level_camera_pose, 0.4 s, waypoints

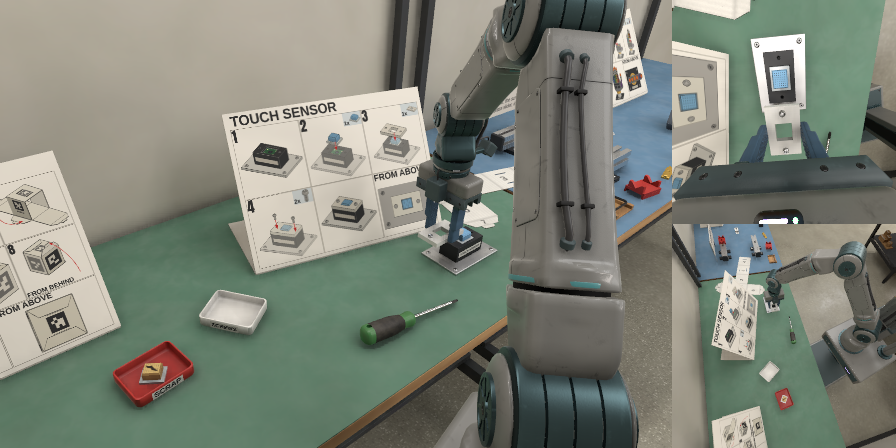R 208 549 840, -1 100 -1, 64 0 -77, 45. Base. Camera 636, 1 54 84, 100 -2 0
R552637460499600499564500423045 B500500500

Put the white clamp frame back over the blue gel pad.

R565638470500600500563500422039
